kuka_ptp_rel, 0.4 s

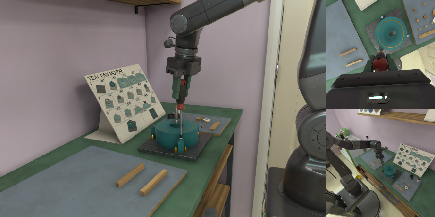R joints 1 11 100 -6 58 25, 451 -92 222, 17 -9 -98, -41 -91 1, 33. Torso joints 454. Base. Camera 187 648 403, 39 -88 -28, -92 -40 -3

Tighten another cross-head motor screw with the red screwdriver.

PTP_REL {A1 -2.73, A2 3.42, A3 -2.96, A4 -5.30, A5 8.05, A6 54.35}
GRIP(23.0)
